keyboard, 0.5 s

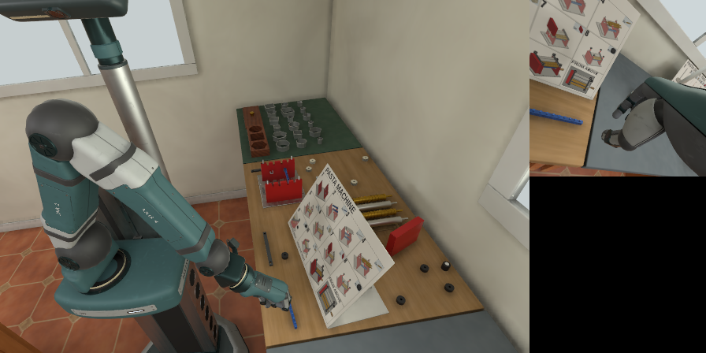R -26 705 363, 5 100 2, 97 -5 -22, 13, tips 15 27 124, 15 67 125, 7 44 74. Base. Camera 865, -5 62 78, 100 8 0

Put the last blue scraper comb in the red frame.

> x1 B 64 8 14.8
